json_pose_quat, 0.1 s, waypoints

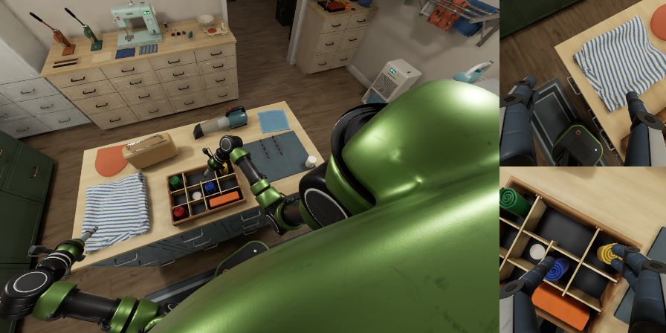R 559 -128 143, 39 12 -91, 32 -95 2, 83, tips 0 -51 145, 12 50 147, -12 50 147. L 466 434 245, 40 31 -86, 63 -77 1, 126, tips 0 75 145, 12 -74 147, -12 -74 147. Base. Head -34 60. Camera 90 -38 933, 41 -28 -87, -56 -83 0
{"right": {"position": [0.559, -0.128, 0.143], "rotation": [0.026, -0.965, -0.160, -0.207], "gripper": 0.083, "thumb": [0.000, -0.051, 0.145], "index": [0.012, 0.050, 0.147], "middle": [-0.012, 0.050, 0.147]}, "left": {"position": [0.466, 0.434, 0.245], "rotation": [0.084, -0.909, -0.325, -0.248], "gripper": 0.126, "thumb": [0.000, 0.075, 0.145], "index": [0.012, -0.074, 0.147], "middle": [-0.012, -0.074, 0.147]}, "base": [0.000, 0.000, 0.000], "head": [-0.595, 1.051]}

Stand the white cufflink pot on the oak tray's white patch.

{"right": {"position": [0.488, -0.291, 0.142], "rotation": [-0.009, -0.979, 0.008, -0.206], "middle": [-0.012, 0.049, 0.146]}, "left": {"position": [0.466, 0.433, 0.245], "rotation": [0.083, -0.910, -0.322, -0.249]}, "head": [-0.582, 1.050]}
